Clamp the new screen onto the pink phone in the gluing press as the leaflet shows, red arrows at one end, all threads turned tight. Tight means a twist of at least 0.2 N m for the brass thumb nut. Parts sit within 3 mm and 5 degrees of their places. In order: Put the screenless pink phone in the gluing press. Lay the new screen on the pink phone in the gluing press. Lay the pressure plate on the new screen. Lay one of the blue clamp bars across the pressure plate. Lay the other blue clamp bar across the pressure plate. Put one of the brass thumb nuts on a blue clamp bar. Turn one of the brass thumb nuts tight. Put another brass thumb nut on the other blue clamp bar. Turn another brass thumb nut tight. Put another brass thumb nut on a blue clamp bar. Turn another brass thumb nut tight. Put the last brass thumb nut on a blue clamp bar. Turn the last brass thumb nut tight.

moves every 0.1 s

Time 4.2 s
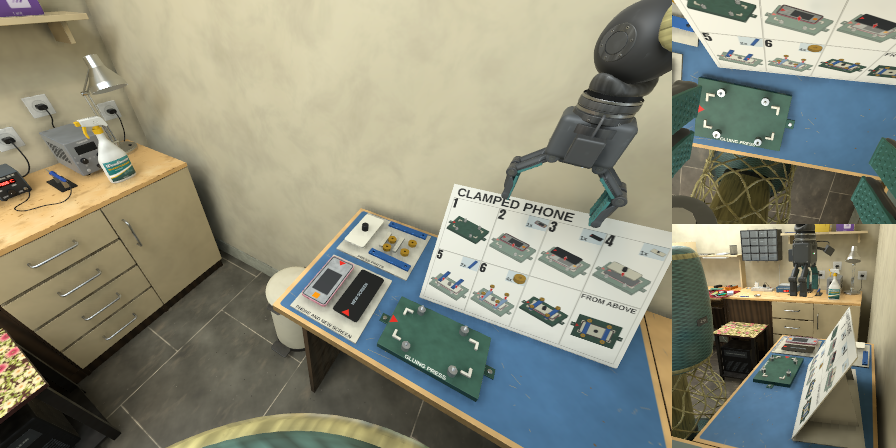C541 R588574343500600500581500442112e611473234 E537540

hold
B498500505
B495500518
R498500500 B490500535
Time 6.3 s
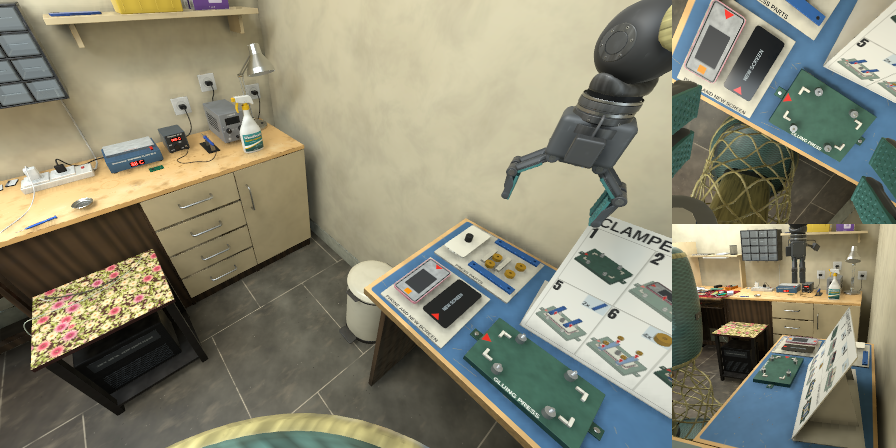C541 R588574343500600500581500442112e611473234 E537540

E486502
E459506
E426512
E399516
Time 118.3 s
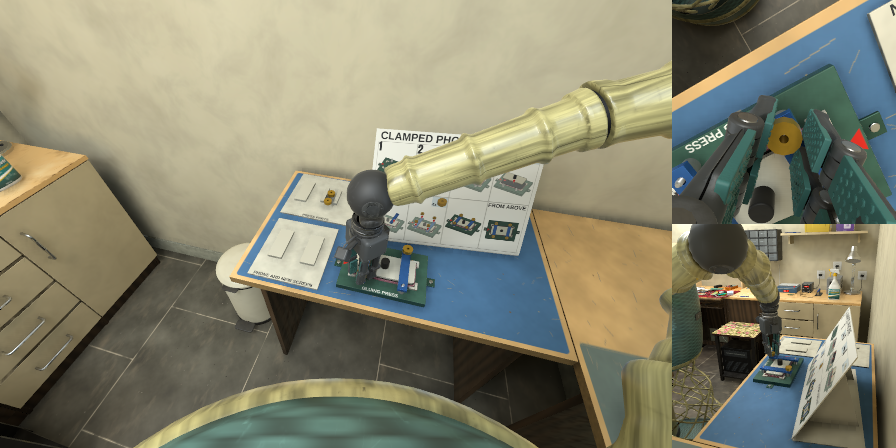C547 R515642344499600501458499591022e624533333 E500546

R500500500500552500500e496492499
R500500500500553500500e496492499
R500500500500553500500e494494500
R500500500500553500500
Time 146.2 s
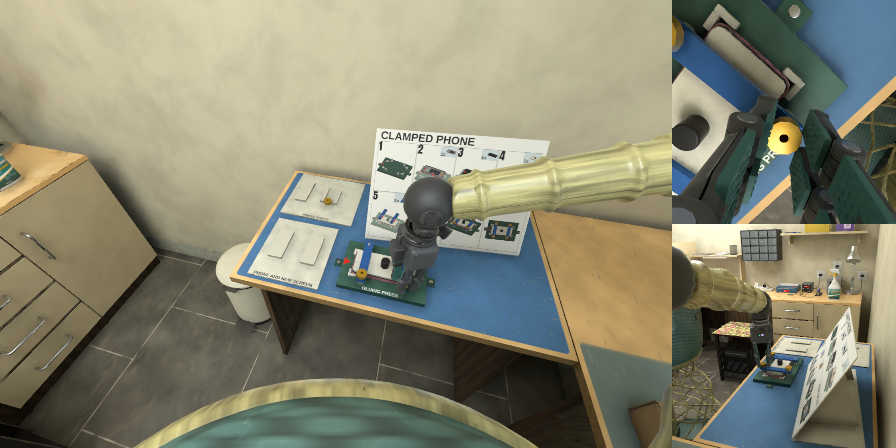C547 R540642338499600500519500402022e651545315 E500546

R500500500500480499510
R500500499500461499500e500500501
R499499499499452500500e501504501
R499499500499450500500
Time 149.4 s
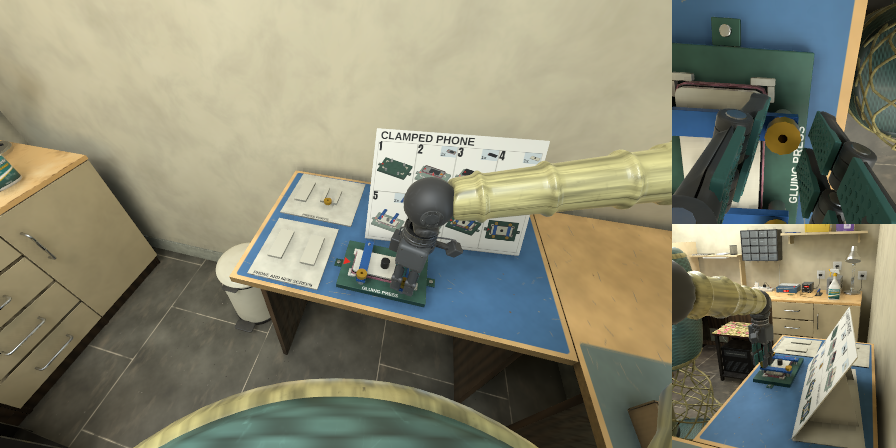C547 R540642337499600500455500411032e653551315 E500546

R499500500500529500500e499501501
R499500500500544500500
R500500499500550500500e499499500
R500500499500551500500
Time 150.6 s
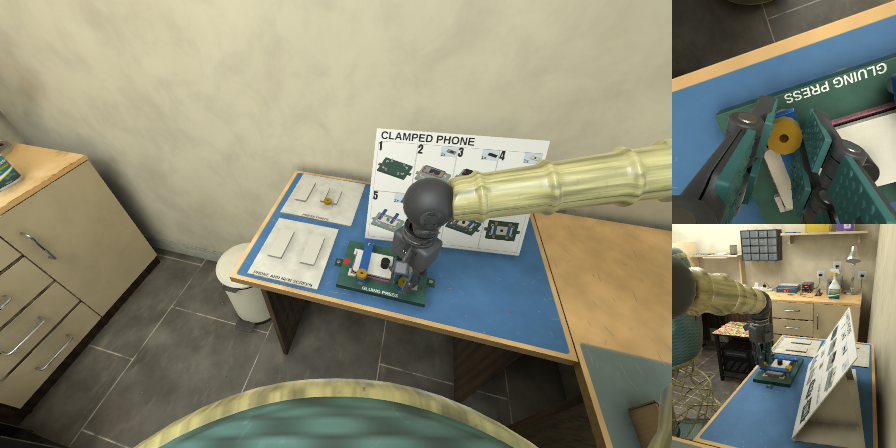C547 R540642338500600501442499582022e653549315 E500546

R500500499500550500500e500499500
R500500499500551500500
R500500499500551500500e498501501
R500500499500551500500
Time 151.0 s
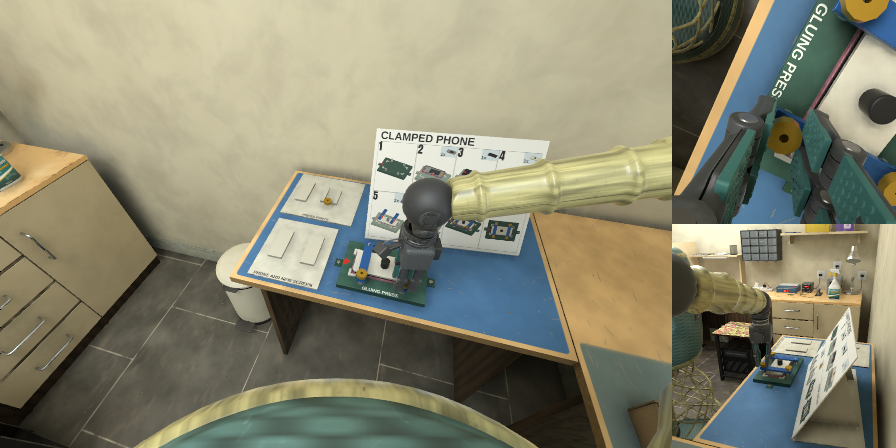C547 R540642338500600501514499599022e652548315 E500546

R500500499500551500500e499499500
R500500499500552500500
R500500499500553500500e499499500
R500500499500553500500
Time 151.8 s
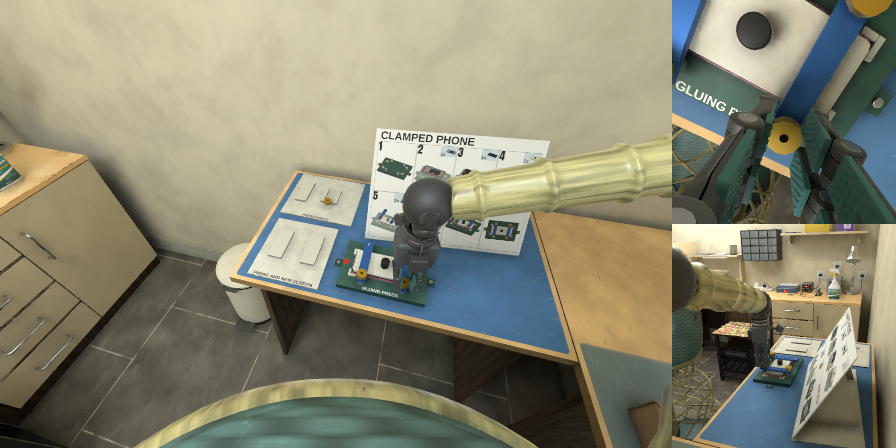C547 R540642338500600500599500487022e651546315 E500546

R500500499500552500500e500500500
R500500499500553500500
R500500499500553500500e499499500
R500500499500552500500
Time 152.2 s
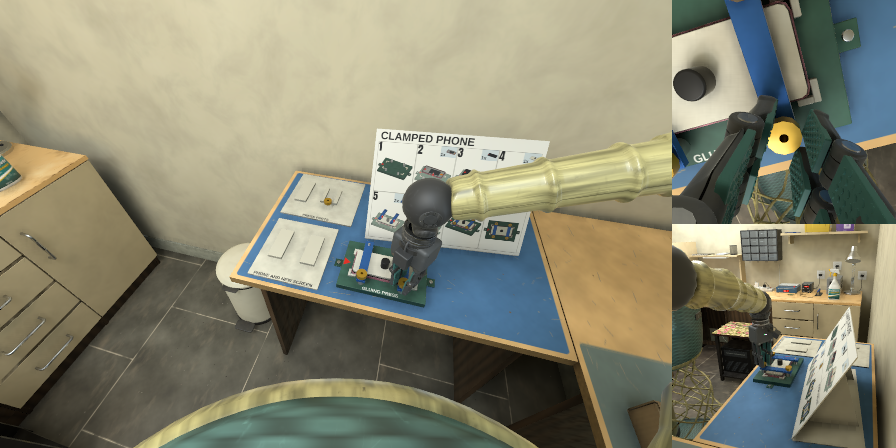C547 R540642338500600500561500421022e651546315 E500546

R500500499500547500500e499499500
R500500499500529500500
hold
hold
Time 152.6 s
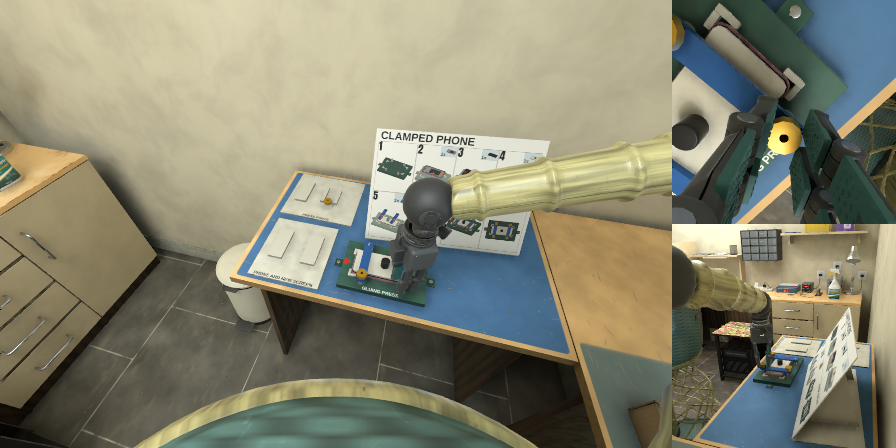C547 R540642338500600500520500402022e651545315 E500546

R500500500500500500500
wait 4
R500500500500500500500
hold
hold
hold
R500500500500480500510
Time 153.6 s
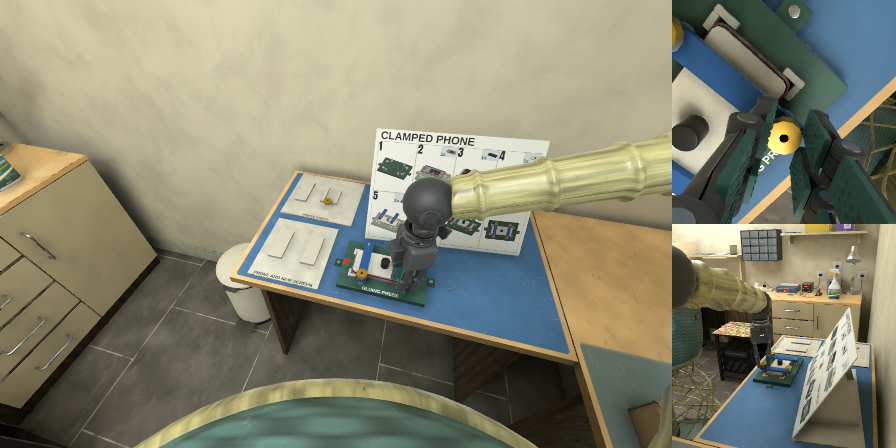C547 R540642338500600500523500403023e651545315 E500546

R500500499500461500500e500502500
R499499499500453500500
R499499500500450500500e500503501
R499500500500448500500
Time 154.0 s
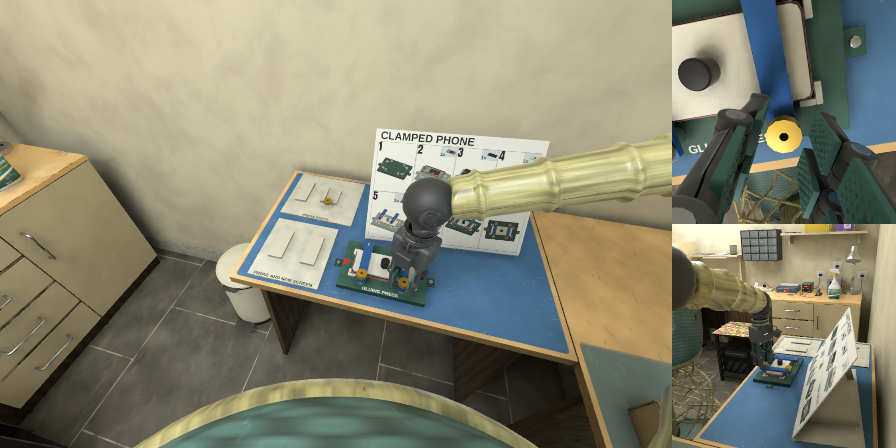C547 R540642338500600500581500442032e651546315 E500546

R500500500499448500500e502504500
R500500500500448500500
R500500500500447500500e501503500
R500500500500447499500
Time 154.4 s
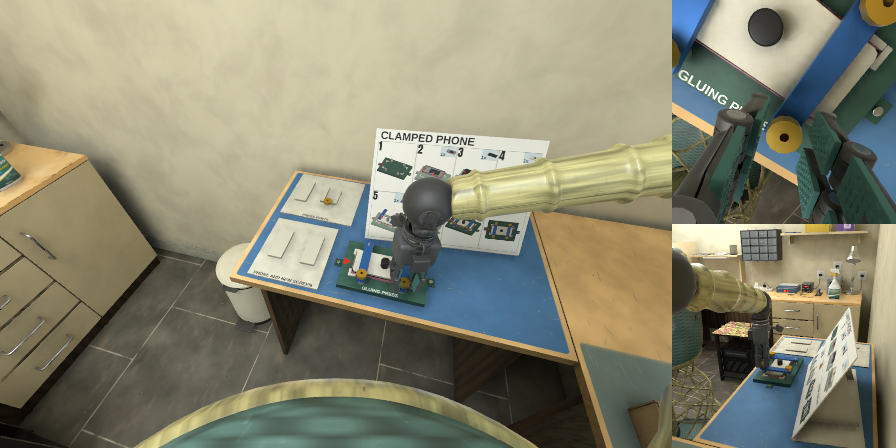C547 R540642338500600500599500517032e652547315 E500546

R500500500500447499500e501503501
R499499500500448500500
R500500499500448500500e500503500
R499500500500448500500
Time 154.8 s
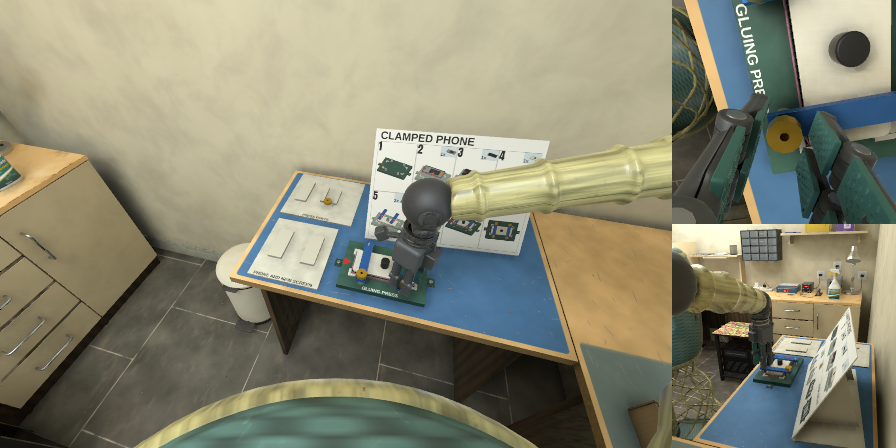C547 R540642337501600500558499581032e652547315 E500546

R499500500500448500500e501504500
R500499500500449500500
R500500500499450500500e501503500
R500500500499450500500
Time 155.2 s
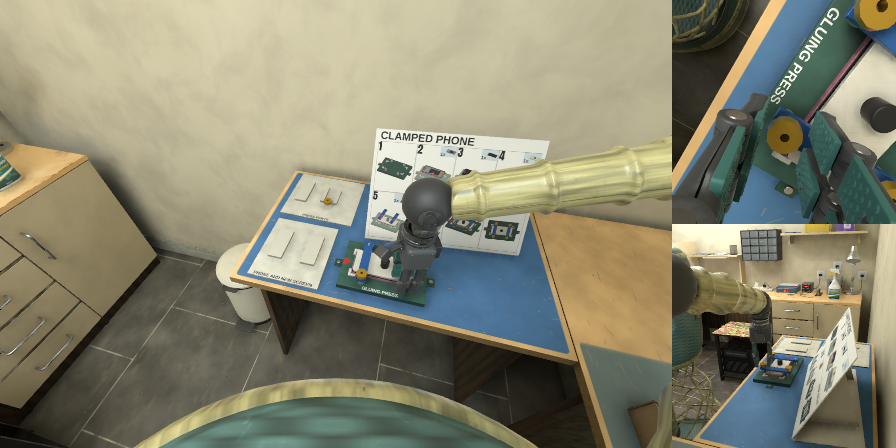C547 R540642338500600500486500599032e652548315 E500546

R499500500500450500500e503502499
R500500499500449500500
R500500499500450500500e500503500
R499500500500450500500
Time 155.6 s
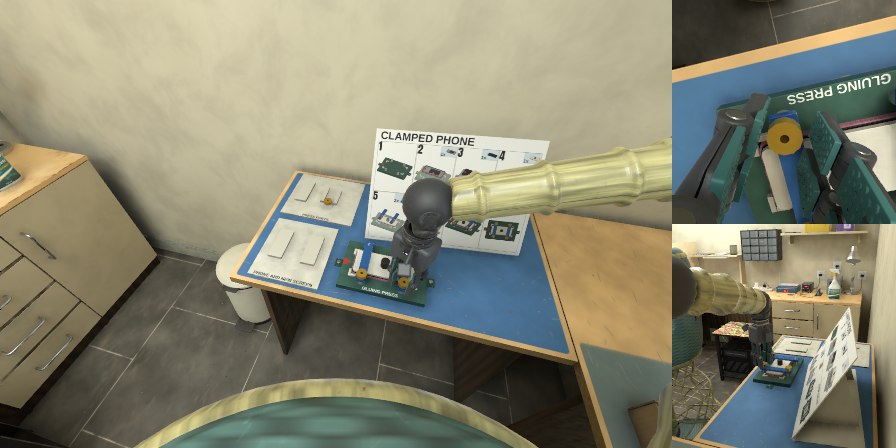C547 R540642337500600500422500563032e652549315 E500546

R500500500500450500500e502503499
R500499500500450500500
R500500500499450500500e501503500
R499500500500450500500
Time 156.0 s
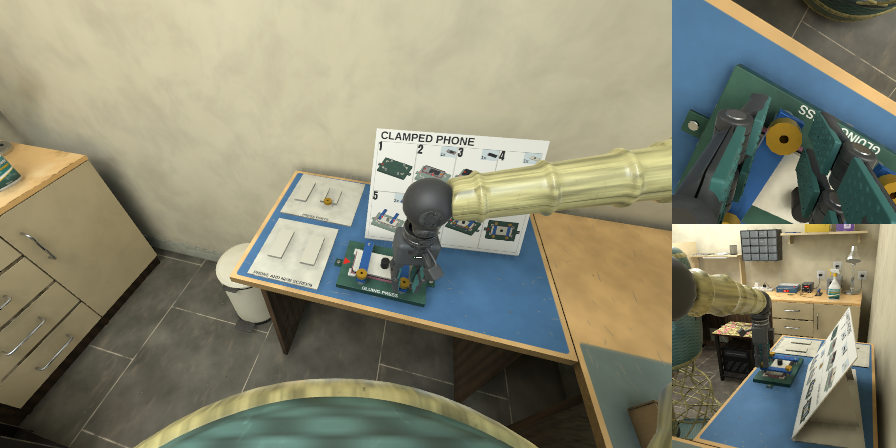C547 R540642337500600500401500483032e653550315 E500546

R499500500500450500500e501502500
R500499500500449500500
R500499500500450500500e502503499
R500500500500450500500
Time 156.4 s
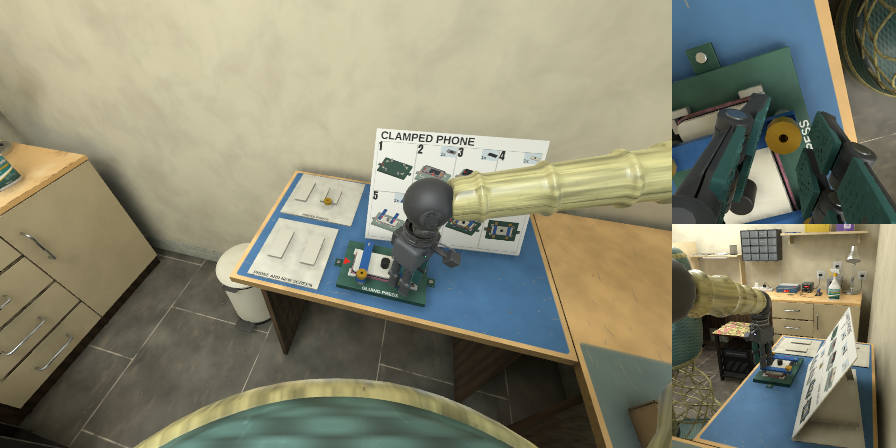C547 R540642338500600500432500426032e653550315 E500546

R500500500499459500500e501503500
R499500500499479500500
R499500500500504500484
R500500500501529500500e499499500
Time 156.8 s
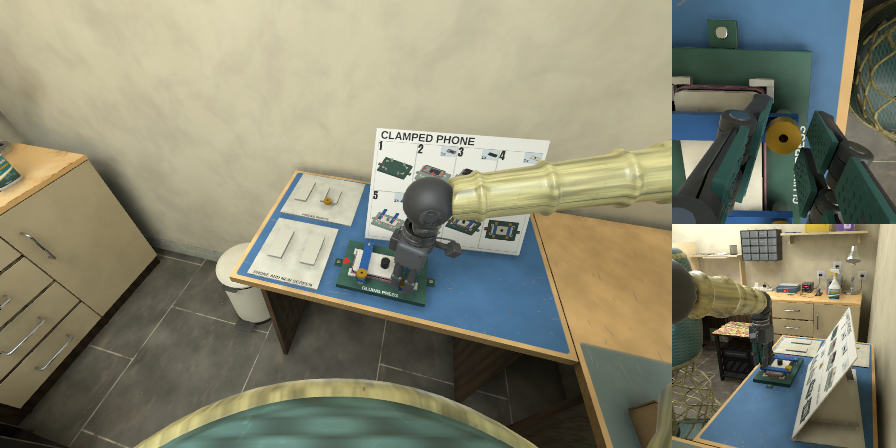C547 R540642338500600500446500416023e653551315 E500546

R500500500500544500500
R500500499500549500500e499499500
R499500499500550500500
R499500499500551500500e500500500
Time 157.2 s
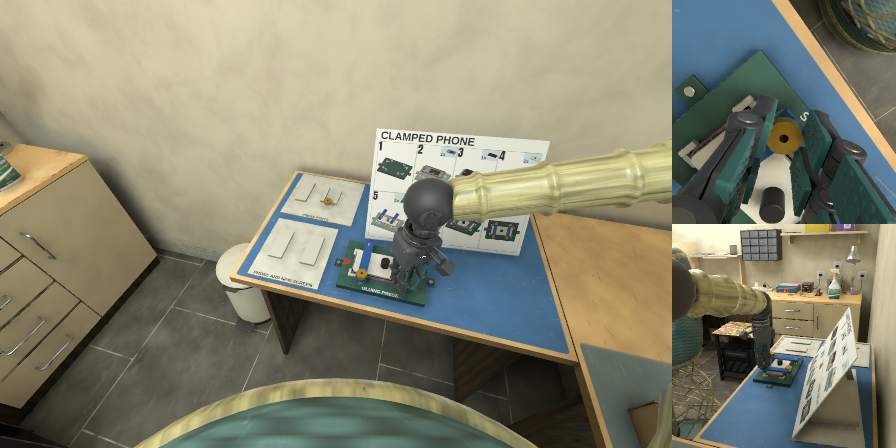C547 R540642338499600500404499474023e653550315 E500546

R499500499500551500490
R500500499500550500500e499500500
R500500499500550500500
R500500500500550500500e500499500
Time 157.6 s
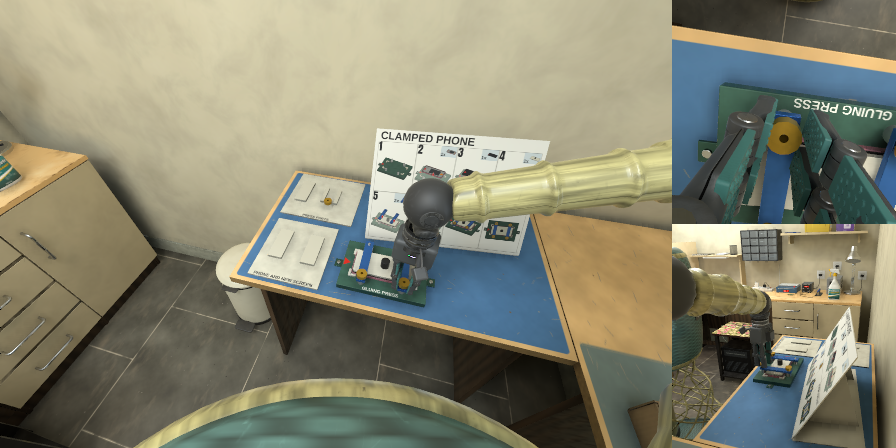C547 R540642338499600501412499547022e653549315 E500546

R500500500500550500500e500500500
R500500500500551500500
R500500500500551500500e499497500
R500500499500550499500e498500502
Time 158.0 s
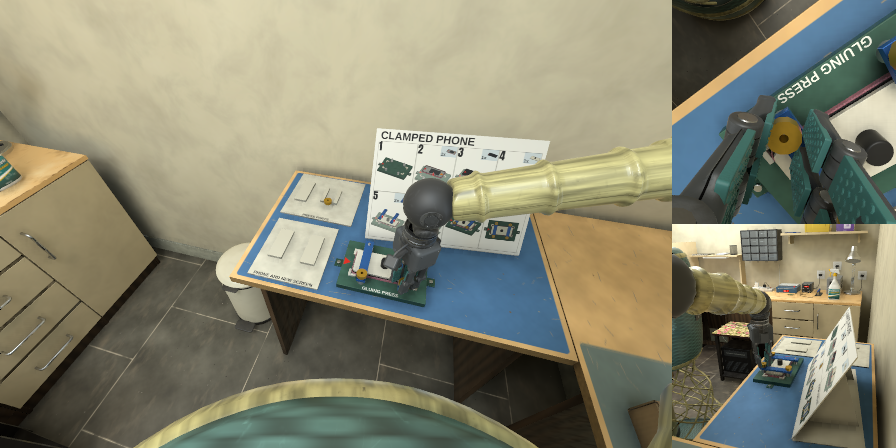C547 R540642338500600501467499595022e652548315 E500546

R500500499500550499500
R500500499500550500500e500499500
R500500499500551500500
R500500499500552500500e500499500
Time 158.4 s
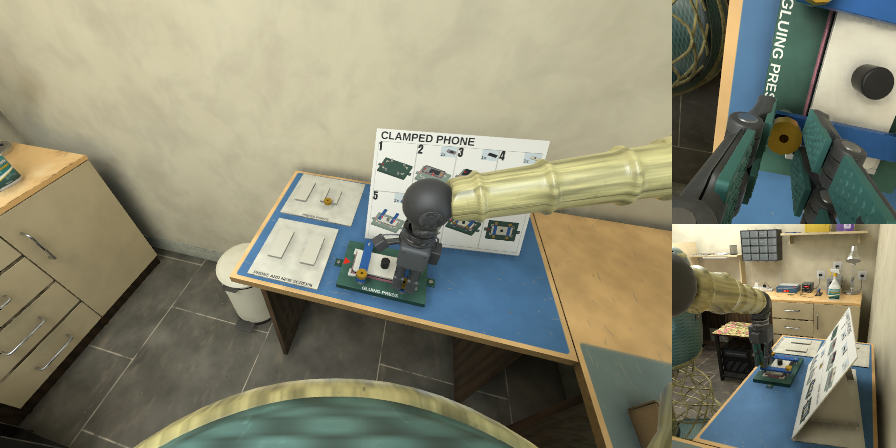C547 R540642338500600501542499591022e652548315 E500546

R500500499500552500500
R500500499500552500500e499499500
R500500499500553500500
R500500499500553500500e500499500
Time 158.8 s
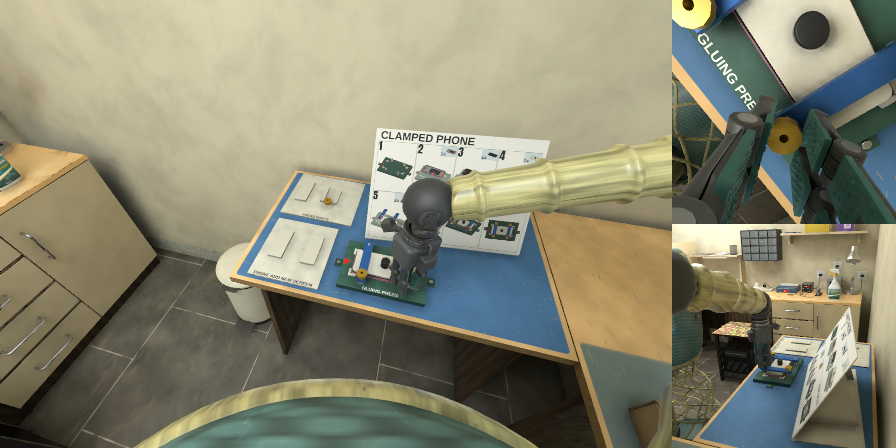C547 R540642338500600501594500535022e652547315 E500546

R500500499499552500500
R500500499499552500500e500500500
R500500499500552500500
R500500499500553499500e499499501
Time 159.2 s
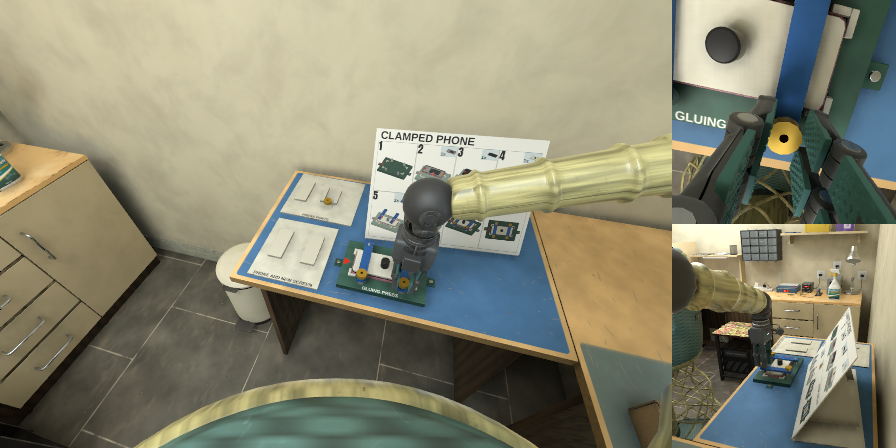C547 R540642338500600500591500459022e651546315 E500546

R500500499500553499500
R500500499500553500500e499500500
R500500499500552500500
R500500499500547500500e499499500
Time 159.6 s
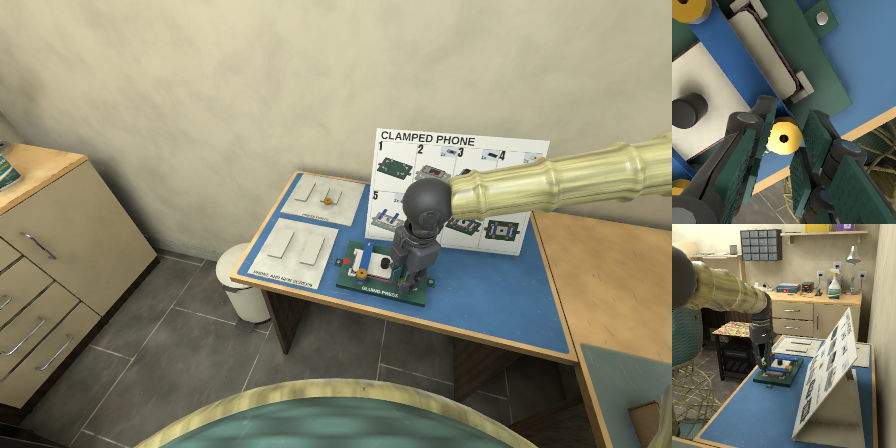C547 R540642338500600500536500407022e651545315 E500546

R500499499500528500500
R500499499500510500500
hold
hold
R500500500500500500500
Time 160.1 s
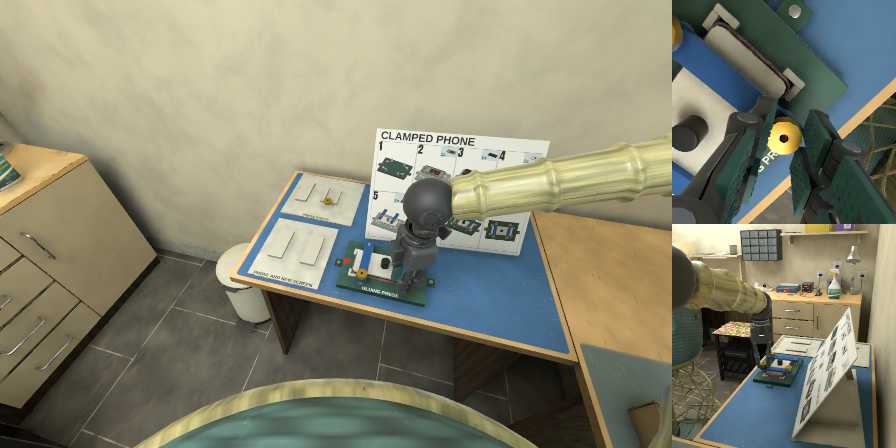C547 R540642338500600500520500402022e651545315 E500546

hold
hold
hold
R500500499500479500510
R500499499500459500500e500502500
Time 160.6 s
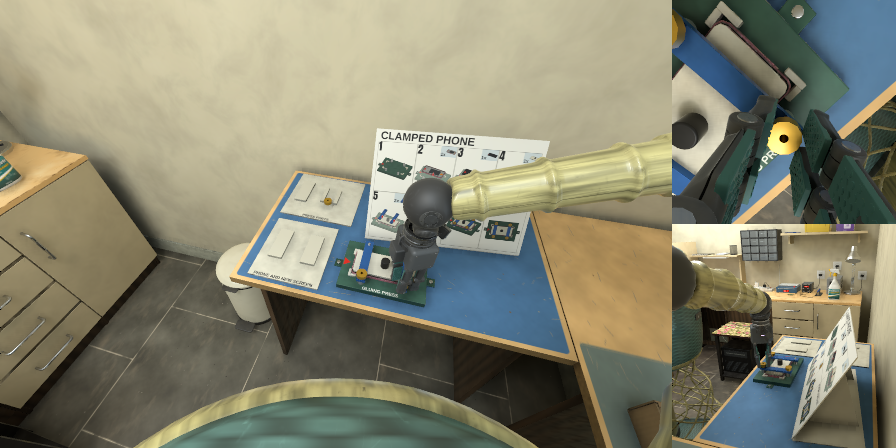C547 R540642338499600500530500405022e651545315 E500546

R500499499500450499500
R500499499500448500500e500501500
R500500499500446500500e501504500
R500500499500446500500
